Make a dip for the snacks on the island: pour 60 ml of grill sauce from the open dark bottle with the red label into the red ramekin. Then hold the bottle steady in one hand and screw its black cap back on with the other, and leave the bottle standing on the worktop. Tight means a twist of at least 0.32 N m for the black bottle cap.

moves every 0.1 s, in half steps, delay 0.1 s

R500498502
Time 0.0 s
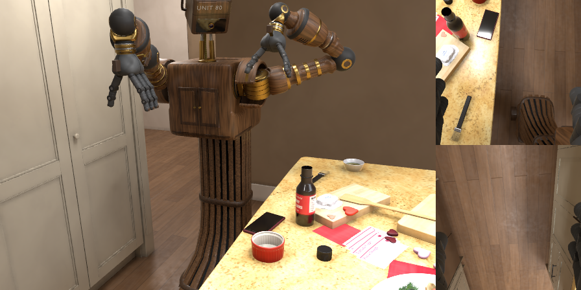C516 R432551539500600500592500460126t500425645i523574647m500574647r477574647e430522620 L542536603477584451409499541126t500576645i523426647m500426647r477426647e624532655

R500494500e500496500 L500494500e500496500
R500482500e500484500 L500482500e500482502
R500466500e500470500 L500466502e499464506
R500452502e500464498 L498452504e496448520
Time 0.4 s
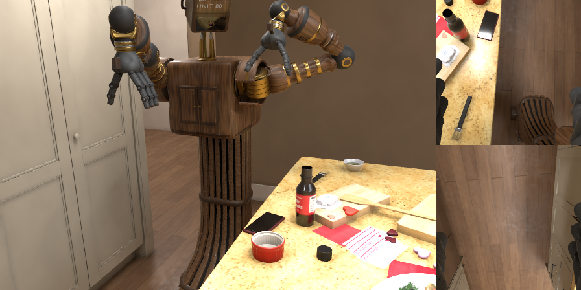C516 R432548539500600500592500460126t500425645i523574647m500574647r477574647e430520619 L542533602477584451409499541126t500576645i523426647m500426647r477426647e624531656

R500444502e498460498 L498444504e493436535
R500446500e500456500 L498446502e494442525
R498452500e500456500 L500452500e499452506
R500456498e500456500 L500456498e502460496
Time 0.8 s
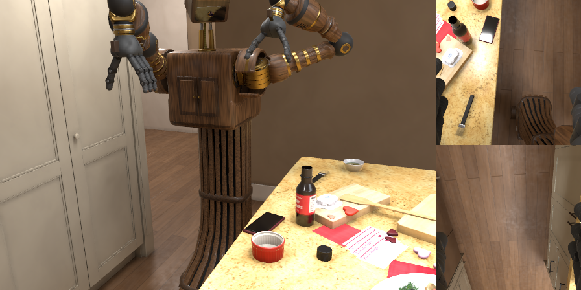C516 R432536539500600499592500460126t500425645i523574647m500574647r477574647e430511619 L541521603477584451409499541126t500576645i523426647m500426647r477426647e622518661

R502460496e500456500 L500460498e504466484
R502470498e502454502 L500470500e508484457
R500486500
hold
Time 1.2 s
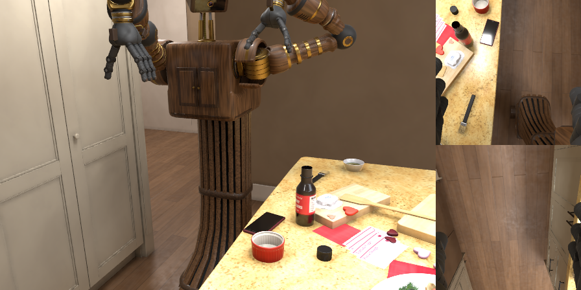C516 R432529539500600500592500460126t500425645i523574647m500574647r477574647e430501619 L541514603477584451409499541126t500576645i523426647m500426647r477426647e624511657

L502500500
hold
hold
L491506489506498501500t500497500i500504500m500504500r500504500
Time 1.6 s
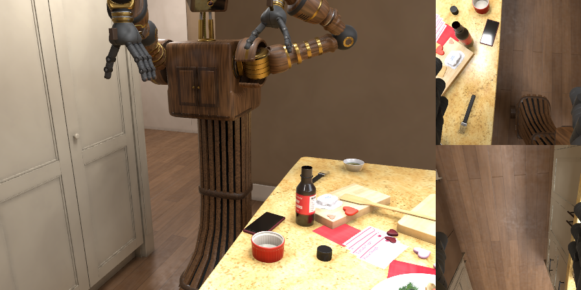C516 R432529539500600500592500460126t500425645i523574647m500574647r477574647e430501619 L542514603477584451409499541126t500576645i523426647m500426647r477426647e624511655

L477516472514496505500t500488500i500512500m500512500r500512500
L462528455521494508500t500488500i500512500m500512500r500512500
L450536442527490512500t500490500i500511500m500511500r500511500
L444542435530488515500t500493500i500504500m500504500r500504500
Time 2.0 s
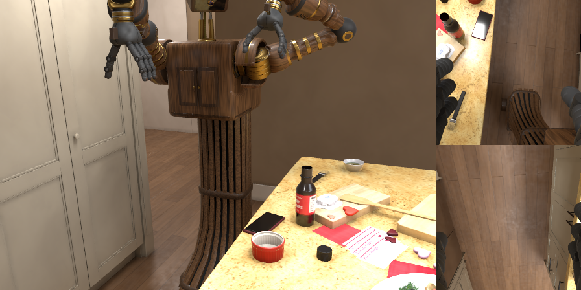C516 R432529539500600500592500460126t500425645i523574647m500574647r477574647e430501619 L536519596475588461408490537109t500565645i523438647m500438647r477438647e622504653

L437544432528486521500t500500501i500501500m500501500r500501500
L433548430527484526500t500505500
L431554424527480530500t500499499i500501500m500501500r500501500
L430558420525478534500t500496499i500499500m500499500r500499500
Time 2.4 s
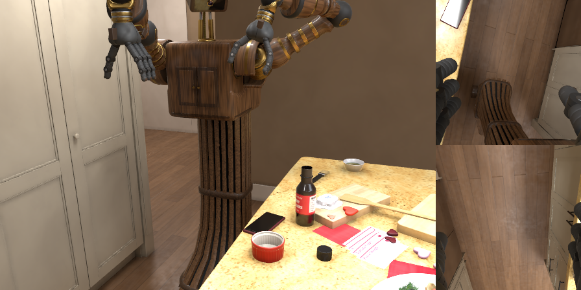C516 R431529539500600500592500460126t500425645i523574647m500574647r477574647e430501619 L522530581464590477408469522107t500565646i523441647m500441647r477441647e614489645

L430562420524478538500t500489501i500505501m500505501r500505501
L434566420522478540500t500498500i500499500m500499500r500499500
Re500490504 L438574419522474544500t500493501i500504500m500504500r500504500
L443580423523472548500t500502499i500498499m500498499r500498499
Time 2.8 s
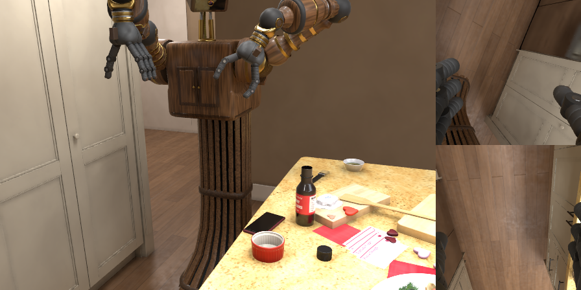C516 R432529539500600500592500460126t500425645i523574647m500574647r477574647e430501619 L508544563443581486418442499098t500558646i523442647m500442647r477442647e607485628

L455582430521470550500t500495500i500503500m500503500r500503500
L470582441521468550500t500503499i500499500m500499500r500499500
L484578453519468548500
L492572463516470543500
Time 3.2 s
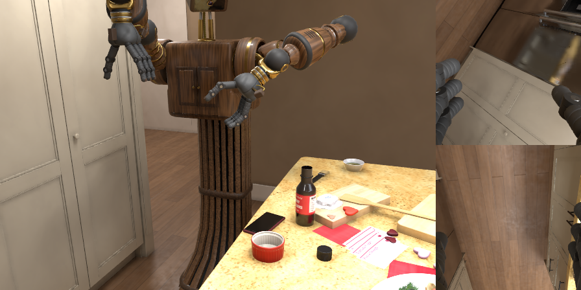C516 R431529538500600500592500460126t500425645i523574647m500574647r477574647e430500620 L499562549420558483448420472096t500557646i523443647m500443647r477443647e609503612

R502498504 L499562472514470537500e531644505
L500552480511472533500e526642518
Re500504500 L500546484511474531500e511592515
L503536490508480523500e503532508
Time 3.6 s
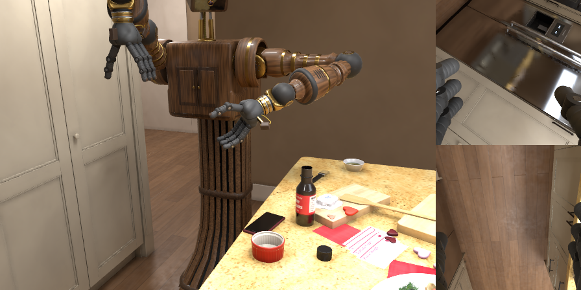C516 R432529539500600500592500460126t500425645i523574647m500574647r477574647e430500620 L498574543412536470479413456099t500559645i523442647m500442647r477442647e616534612

L504524496505486514500e500502502
L504516496505488510500e500496500
L506514497503490508500e500508502
Re500504498 L506514497503490508500e503520508
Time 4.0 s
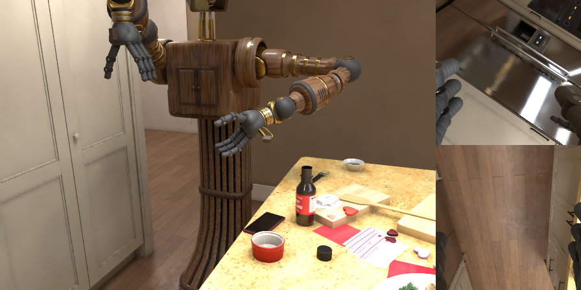C516 R432529539500600500592500460126t500425645i523574647m500574647r477574647e430499620 L499580541412528461494413450099t500559645i523442647m500442647r477442647e616539613

L506514497503490510500e503530512
L506514497503490510500
L504512498503492510500
L504512500503492510500
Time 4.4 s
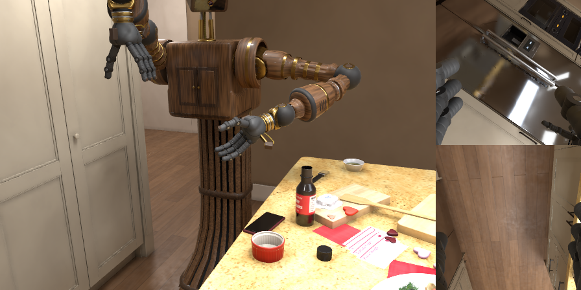C516 R432529539500600500592500460126t500425645i523574647m500574647r477574647e430500620 L501583540414523455504414448099t500559645i523442647m500442647r477442647e617545616

L504512498503490508500
R500498502 L506512497505488510500
Re500500500 L506512499505488510500
R500500500 L506514499503488510500
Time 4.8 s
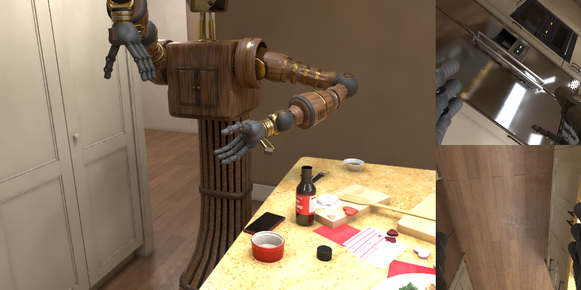C516 R431529539500600500591500460126t500425645i523574647m500574647r477574647e430501620 L501586539416519450514417446099t500559645i523442647m500442647r477442647e617555619

R500500500 L508514497503488510500
Re500500500 L510514495505488510500e498528516
Re500504500 L508512497505488510500e499522514
R500500502e500508498 L508512499503488510500e498528516
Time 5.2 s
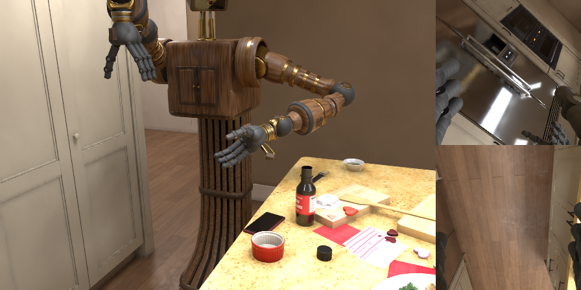C516 R432529539500600500592500460126t500425645i523574647m500574647r477574647e430499620 L503589538419515443524420445099t500559645i523442647m500442647r477442647e616563624

Re500508498 L514516499503480516500e496544526
L524528498509466527500e481580556
L534536497513454535500
L540534496515450535500
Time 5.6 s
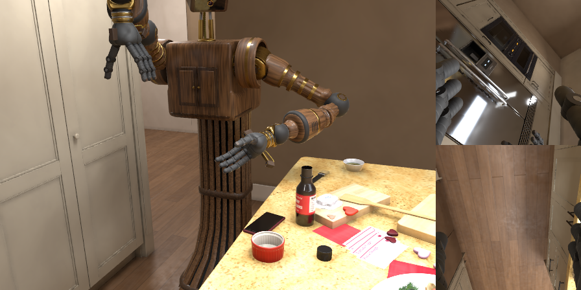C516 R432529539500600500592500460126t500425645i523574647m500574647r477574647e430500619 L507594537431507428547428449099t500559645i523442647m500442647r477442647e614575632

L544534496517448533500
L548532498517448531500
L550528499519448530500
L554528501519448530500
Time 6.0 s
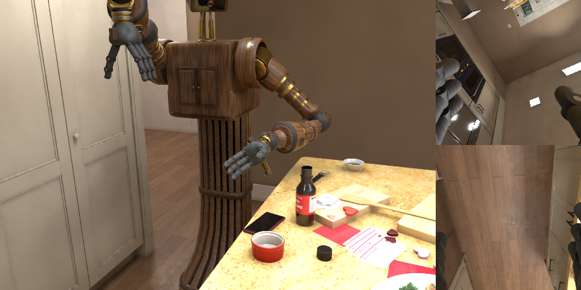C516 R432529539500600500592500460126t500425645i523574647m500574647r477574647e430500620 L518601536462504408579449466099t500559645i523442647m500442647r477442647e602596650

L557528505519448528500
L557526509519448528500
L557524511521448530500
L558526515521448530500
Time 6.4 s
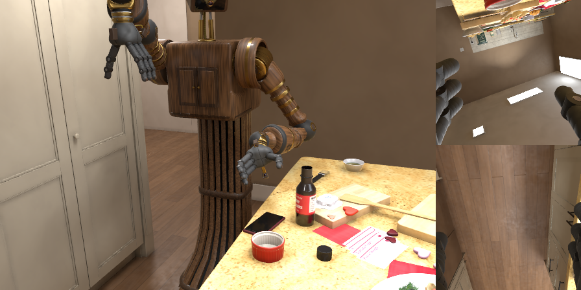C516 R432529539500600500592500460126t500425645i523574647m500574647r477574647e430499620 L531607537498513401596472495099t500559645i523442647m500442647r477442647e589608660

L556526517521446528500
L556524519521446528500
L554520521519450526500
L552516517514454523500
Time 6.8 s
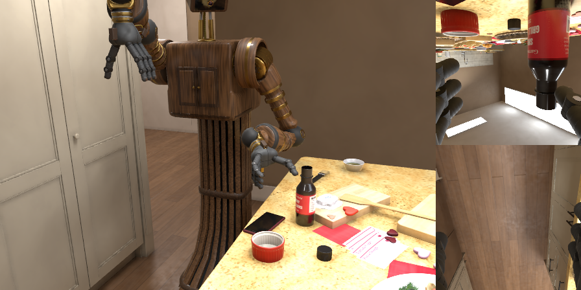C516 R432529539500600500592500460126t500425645i523574647m500574647r477574647e430499620 L544613542531531410595492530099t500559645i523442647m500442647r477442647e577614661

L545510510512462519500
L534508499507474511500
L522504494504486504500
L510500497502494502500
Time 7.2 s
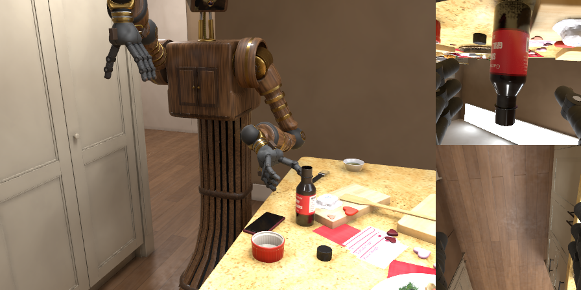C516 R432529539500600500592500460126t500425645i523574647m500574647r477574647e430499620 L553616543547541422586500552099t500559645i523442647m500442647r477442647e576615655

hold
L500498502
hold
hold
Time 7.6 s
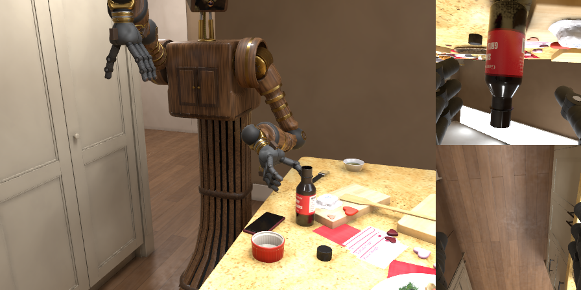C516 R432529539500600500592500460126t500425645i523574647m500574647r477574647e431499620 L554616544548542423585500553099t500559645i523442647m500442647r477442647e577615654

hold
hold
L496498496
hold
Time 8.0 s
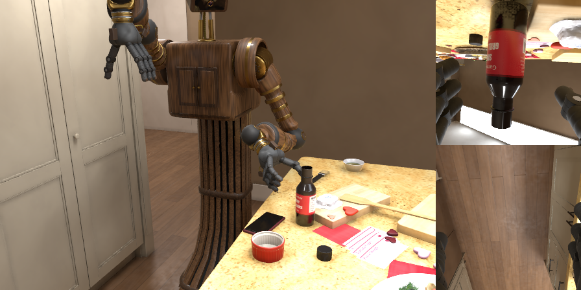C516 R432529539500600500592500460126t500425645i523574647m500574647r477574647e431499620 L554616543548542423585500553099t500559645i523442647m500442647r477442647e577615654

hold
R502498500
hold
Lt500498500
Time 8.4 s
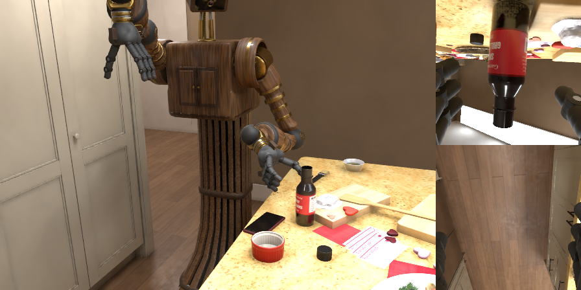C516 R432529539500600500592500460126t500425645i523574647m500574647r477574647e430500620 L554616543548542423585500553099t500559645i523442647m500442647r477442647e576615653

L503504492t500489500i500509500m500509500r500509500
L510512481t500488500i500511500m500511500r500511500
L517520466i500511500m500511500r500510500
L524526454t500494500i500510500m500510500r500510500
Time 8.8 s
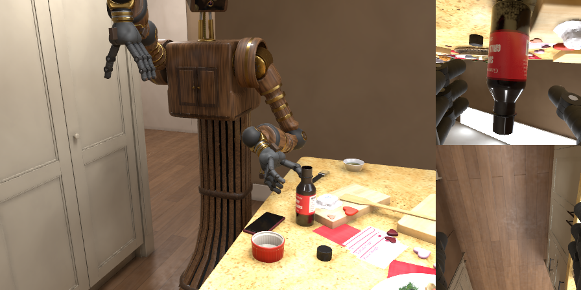C516 R432529539500600500592500460126t500425645i523574647m500574647r477574647e430501619 L555618540548542423585500553082t500550645i523451647m500451647r477451647e577615652

L529528449t500496500i500504500m500504500r500504500
L529528449t500495500i500504500m500504500r500504500
L523520462t500502500
L514512477i500500499m500500499r500500499
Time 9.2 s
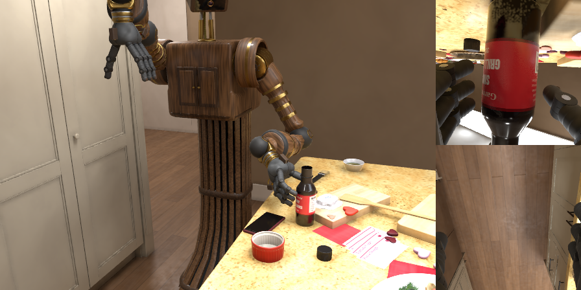C516 R432529539500600500592500460126t500425645i523574647m500574647r477574647e430501619 L561624529548542423585500553071t500546645i523457647m500457647r477457647e582611644

L507504487t500497500i500501500m500501500r500502500
Re500494502 Li500501500m500501500
hold
L500500502t500495500i500504500m500504500r500503500
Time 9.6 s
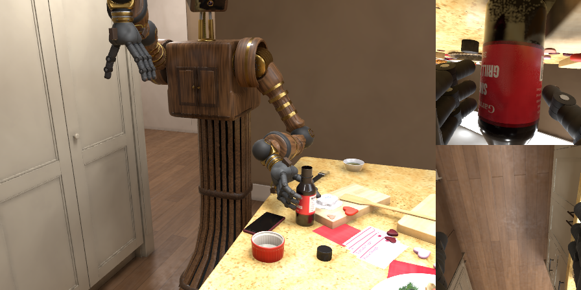C516 R432529539500600500592500460126t500425645i523574647m500574647r477574647e430500619 L563625526548542423585500553069t500545645i523458647m500458647r477459647e583610642

Lt500500499i500501500m500501500r500501500
Lt500492500i500508500m500508500r500509500
R502500500 Lt500488500i500511500m500511500r500511500
Lt500488500
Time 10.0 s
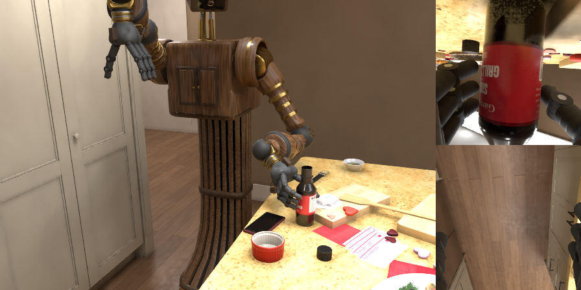C516 R431529539500600500591500460126t500425645i523574647m500574647r477574647e430499620 L563625527548542423585500553059t500540645i523463647m500463647r477464647e583610642

Lt500492498i500503499m500504499r500503499
Lt500483496i500507498m500508498r500505498
Lt500475493i500511497m500513497r500509497
R500498500
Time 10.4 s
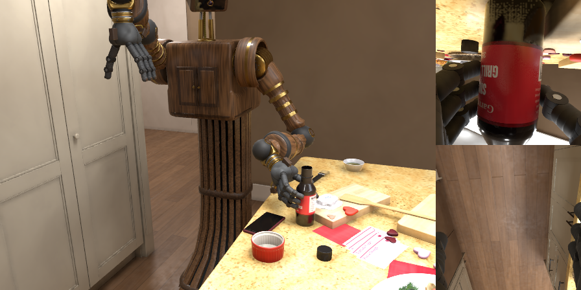C516 R432529539500600500592500460126t500425645i523574647m500574647r477574647e431499620 L563625527548542423585500553053t500536645i523466646m500465647r477469646e583610642

R498498500 L498500500t500474493i500515497m500516497r500512498
hold
hold
hold
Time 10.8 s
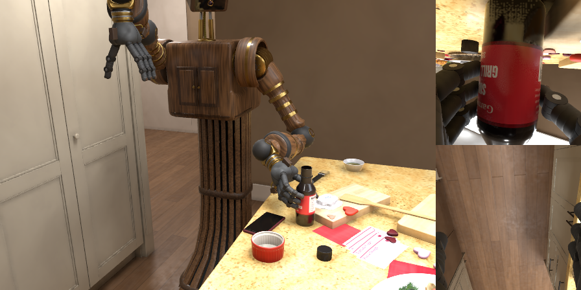C516 R432529539500600500592500460126t500425645i523574647m500574647r477574647e430500619 L563625527548542423585500553052t500536645i523467646m500466647r477469646e583610642

L496490498500500502500
L489476495502502504500
L472460483505504512500
L453448472508508521500
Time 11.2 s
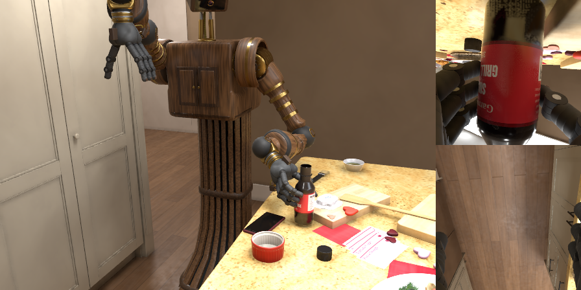C516 R432529539500600500592500460126t500425645i523574647m500574647r477574647e430500620 L561623526546545423585501552052t500536645i523467646m500466647r477469646e583610641

L436440464509510527500
L426438459509512531500
L421442453511514533500
L419448451511514535500
